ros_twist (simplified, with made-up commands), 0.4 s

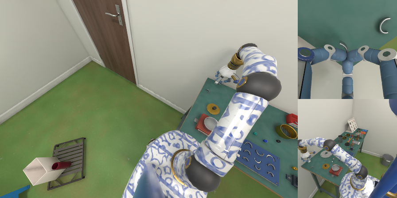R 661 47 49, 0 0 -100, -26 96 0, 1, tips 0 -10 133, 6 4 133, -7 5 132. Base. Camera -6 189 625, 40 28 -87, 58 -82 0

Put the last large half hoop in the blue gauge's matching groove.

twist: {linear: {x: -0.129, y: -0.175, z: 0.005}, angular: {x: -0.01, y: 0.00, z: -0.80}}
gripper: {position: 0.000}
thumb: {thumb_x: 0.000, thumb_y: 0.000, thumb_z: 0.000}
index: {index_x: 0.003, index_y: -0.003, index_z: 0.001}
middle: {middle_x: 0.003, middle_y: 0.000, middle_z: -0.002}
cmd_vel: {linear: {x: 0.000, y: 0.000}, angular: {z: 0.000}}
